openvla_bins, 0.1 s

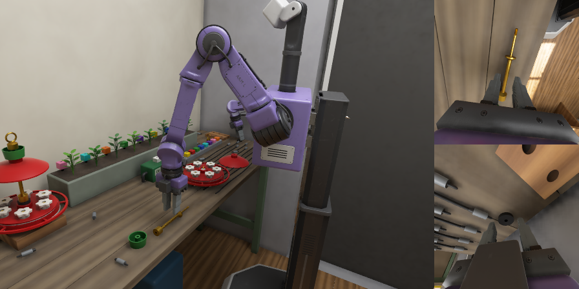R 150 -49 1820, 25 88 41, -28 -34 90, 47. L -152 212 938, -5 94 33, 88 21 -43, 28. Base. Camera 1381, 5 -94 -33

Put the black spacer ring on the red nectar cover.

128 129 128 128 128 128 127 128 128 128 128 128 128 75 128 128 128
